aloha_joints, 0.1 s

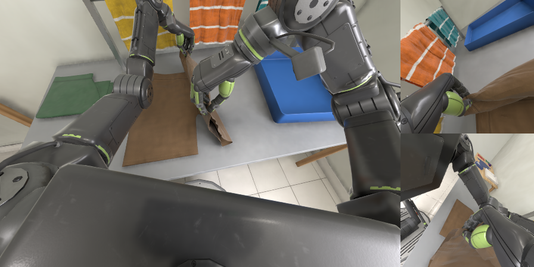R joints 79 20 -52 117 102 -89 -6, 296 24 244, -2 0 -100, -24 97 0, 0, tips 16 47 121, 21 58 126, 5 55 125, -13 51 122, -28 52 109. L joints 68 6 -2 50 32 -92 -43, 669 177 134, 0 0 -100, -67 74 1, 0, tips 14 -43 122, 16 -58 125, 4 -57 126, -13 -51 121, -27 -52 109. Torso joints 337. Base. Head 10 62. Camera 86 12 507, 46 8 -88, 17 -98 0
[1.181, 0.099, -0.033, 0.869, 0.555, -1.600, -0.751, 0.00, 0.014, -0.043, 0.122, 0.016, -0.058, 0.125, 0.004, -0.057, 0.126, -0.013, -0.051, 0.121, -0.027, -0.052, 0.109, 1.372, 0.343, -0.900, 2.046, 1.776, -1.551, -0.102, 0.00, 0.016, 0.047, 0.121, 0.021, 0.058, 0.126, 0.005, 0.055, 0.125, -0.013, 0.051, 0.122, -0.028, 0.052, 0.109, 0.337, 0.000, 0.000, 0.000, 0.175, 1.081]

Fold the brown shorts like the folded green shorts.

[1.188, 0.092, -0.039, 0.856, 0.550, -1.592, -0.749, 0.00, 0.019, -0.072, 0.106, 0.020, -0.036, 0.116, 0.005, -0.046, 0.120, -0.013, -0.051, 0.122, -0.027, -0.052, 0.109, 1.367, 0.355, -0.893, 2.046, 1.783, -1.554, -0.113, 0.00, 0.019, 0.074, 0.106, 0.020, 0.035, 0.116, 0.005, 0.045, 0.120, -0.013, 0.051, 0.122, -0.028, 0.052, 0.109, 0.337, -0.015, 0.043, 0.002, 0.174, 1.081]
